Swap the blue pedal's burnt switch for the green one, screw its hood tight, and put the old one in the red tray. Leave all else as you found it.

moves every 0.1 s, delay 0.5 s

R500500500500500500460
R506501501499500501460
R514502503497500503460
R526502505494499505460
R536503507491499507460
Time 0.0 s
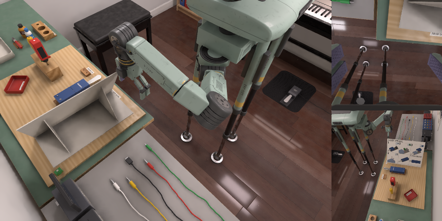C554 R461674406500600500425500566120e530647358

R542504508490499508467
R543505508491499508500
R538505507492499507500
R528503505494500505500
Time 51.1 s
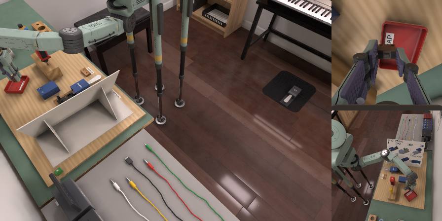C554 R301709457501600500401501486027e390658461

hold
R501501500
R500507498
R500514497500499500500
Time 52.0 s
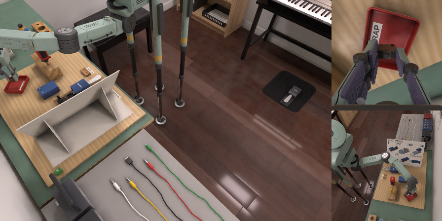C554 R295714460500600500403500478027e385661463

R500501500
hold
hold
hold
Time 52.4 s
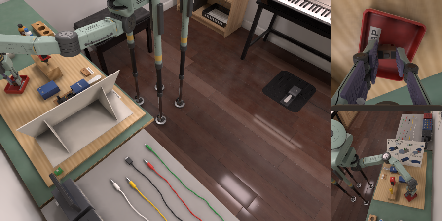C554 R295722460500600500403500477027e386664462

R500492500
R501483499
R502473499
R506467496500499500503
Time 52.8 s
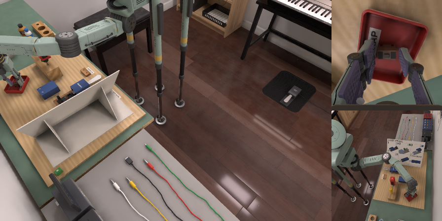C554 R295723460500600500403500477038e386665462

R516466489500496501500
R527467480500493503500
R534468475500492503500
R536470475500491503500
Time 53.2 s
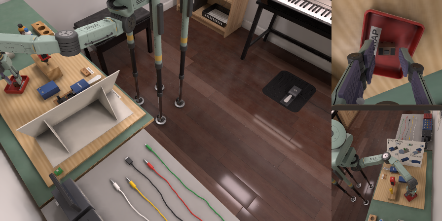C554 R296718459500600500403500477038e386663462

R536471475500491503500
R536472475501491502500
R535472474501491502500
R536471473500491503500e535484498
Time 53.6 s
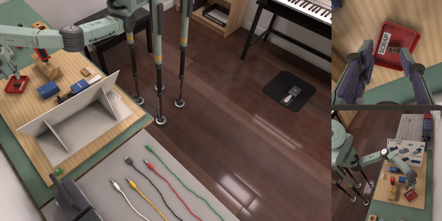C554 R304703453497600500405497470041e393656460

R536471474500492503500
R535471475500492503500e529495497
R535472475501491503500e526501496
R536472474501491502500e526497500
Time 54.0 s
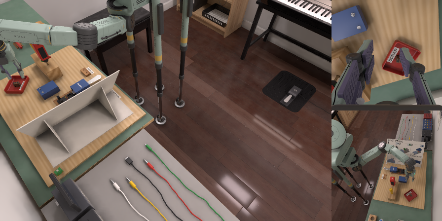C554 R320690442492600499410493457041e410649455

R536472474500492502500
R535471475500492503500
R537471474500491503500
R536471474500491503500
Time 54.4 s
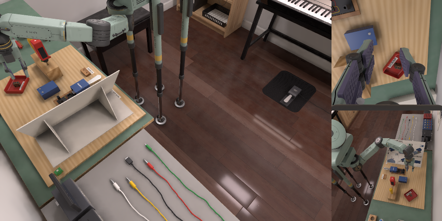C554 R335677431487599498417488446041e425644454

R535472475500491502500
R533473476500492502500
R527479480500493502500
R519486486499495502500
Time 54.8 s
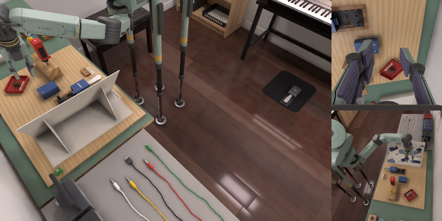C554 R351665419483598497425485435041e436642455

R510493493
R503497498
hold
hold
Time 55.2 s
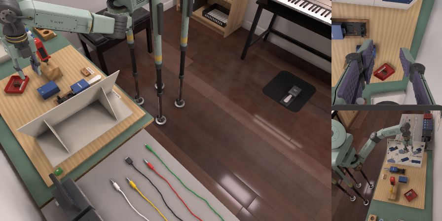C554 R366652409479598495435482426041e442638457

hold
B500503500
B500508500
B501514500
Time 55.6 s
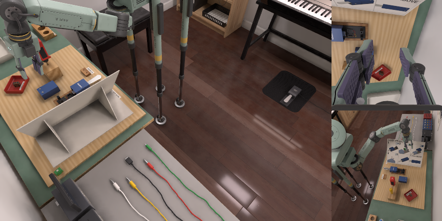C554 R370650406478597493437481425041e444637458

B501520500
B501525499
B501529499
B501533499
B501537500
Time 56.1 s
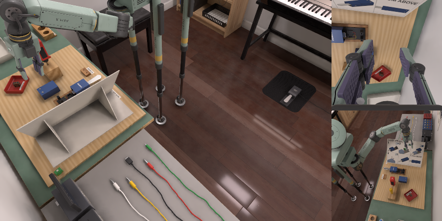C554 R371650404478597493437481425041e445636457

B502538500
B502541499
B502541499
B501541499
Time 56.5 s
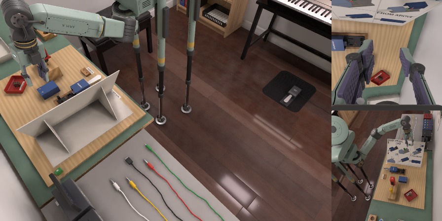C554 R378650396478597493437481425041e452636449

B501540499
B501539499
B502536500
B502533500
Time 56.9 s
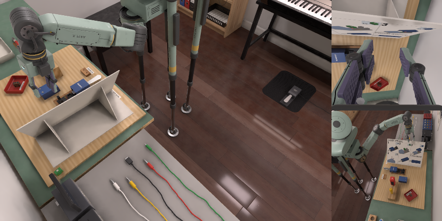C554 R389650383478597493437481425041e463636437

B501529499
B501525499
B501521500
B501515500
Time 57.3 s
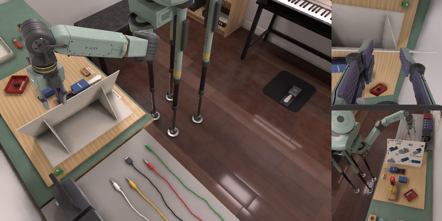C554 R401650370478597493437481425041e474636423

B500509500
hold
hold
hold
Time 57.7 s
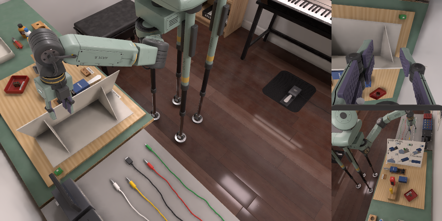C554 R409650361478597493437481425041e483636414

hold
hold
R496511495500500500505
R491524490
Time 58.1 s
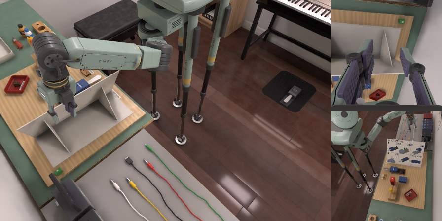C554 R411650359478597493437481425041e486636410

R487537486501500499500
R485544483
R484546482
R483547481500501500500
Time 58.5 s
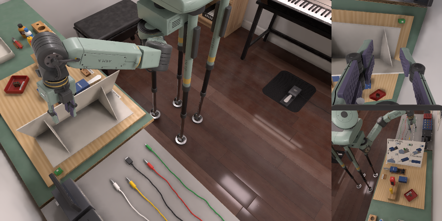C554 R411650358478597493437480425041e486636410

R483546482501501499500
R483547482
R481547485
R479548488
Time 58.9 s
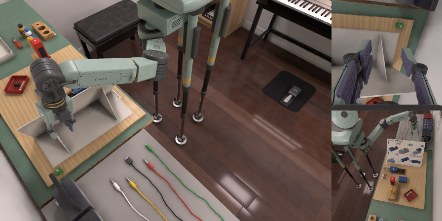C554 R405667352479598494436482425046e483643406

R477546492
R477545494
R480538496
R485527498
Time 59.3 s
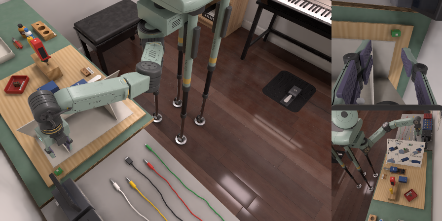C554 R397688344480598496435484425046e477654402

R493513499
R498504500
R500500500500500500500
hold
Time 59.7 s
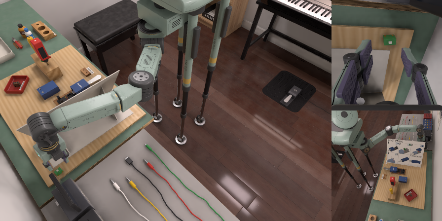C554 R387708341480598496435484425046e470664399

hold
R499507499
R498515499
R497518499
R497517499
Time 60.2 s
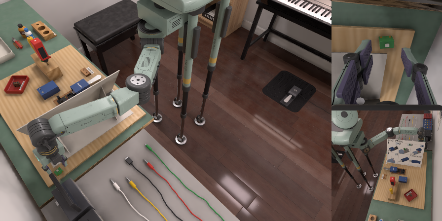C554 R385713340480598496436484425046e467667399

R497516499
R498513499
R499508500
hold
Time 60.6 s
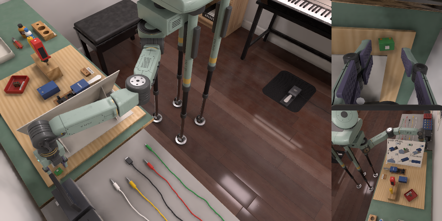C554 R384716340480598496435484425046e466669398

R500500500
R500500500500500500472
hold
hold
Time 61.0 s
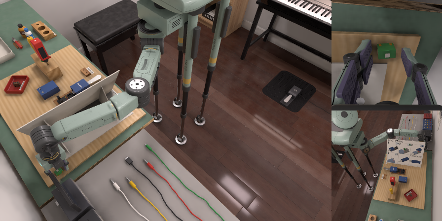C554 R383723340480598496435484425046e466672398

hold
hold
hold
hold
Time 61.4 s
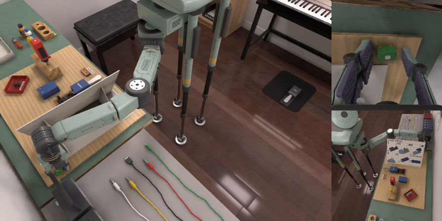C554 R383724340480598496436484425045e466673398

hold
R502488500
R506474501
R512461502498503500500
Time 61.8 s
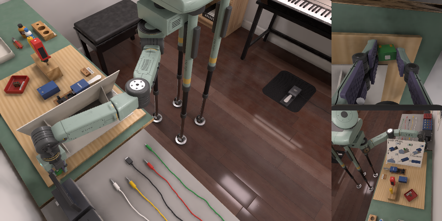C554 R383724340480598496436484425029e466673398

R518456503497507499500
R522455504496511499500
R524456506495513499500
R525456510494514499500
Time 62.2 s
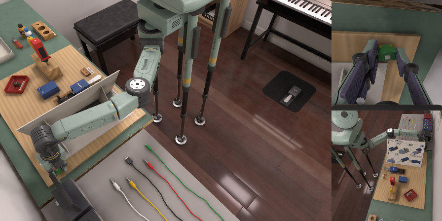C554 R383720340480598496436484425029e466672398

R523457515494514498500
R521458520494514498500
R520458525494514497500
R519460528494515497500
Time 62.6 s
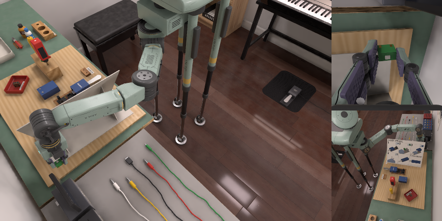C554 R392701341480598492427480435029e473663399

R518460529494515497500
R518460528494514497500
R517460528494514498500
R516463526495514498500
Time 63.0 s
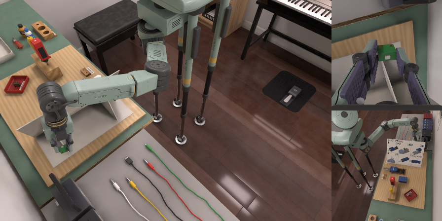C554 R402682349480597486415476454029e485653402

R516465524495513497500
R512473519496510498500
R507482513498507499500
R504491506
